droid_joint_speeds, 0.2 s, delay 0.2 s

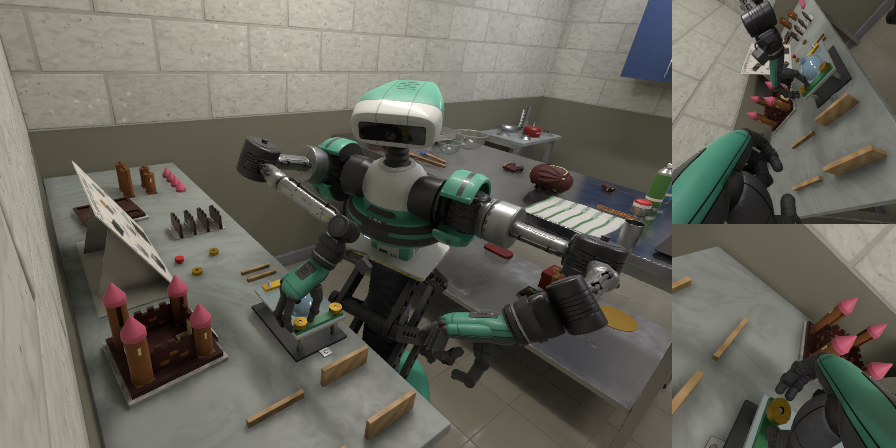R joints 117 11 -103 101 69 -90 109, 494 49 90, 0 -1 -100, 94 -33 0, 35, tips 14 22 124, 24 72 125, 6 73 125, -10 41 63, -22 40 57. L joints 101 82 -78 88 133 -74 -88, 518 366 187, 39 -13 -91, -4 99 -16, 16, tips 17 -26 107, 17 -69 108, 6 -44 74, -10 -40 66, -21 -39 60. Torso joints 206. Base. Camera 988 482 658, -72 -53 -45, -61 79 7

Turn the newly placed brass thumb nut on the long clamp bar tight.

[-0.14, 0.58, 0.06, 0.13, 0.24, 1.17, -2.06, 0.62, 0.000, 0.000, 0.000, 0.000, 0.000, 0.000, 0.000, 0.000, 0.000, 0.000, 0.000, 0.000, -0.001, -0.001, 0.005, -0.01, -0.01, -0.01, -0.01, 0.00, 0.00, -0.01, 0.84, 0.000, 0.000, 0.000, 0.000, 0.000, 0.000, 0.000, 0.000, 0.000, 0.000, 0.000, 0.000, 0.000, 0.000, 0.000, 0.002, 0.000, 0.000, 0.00]
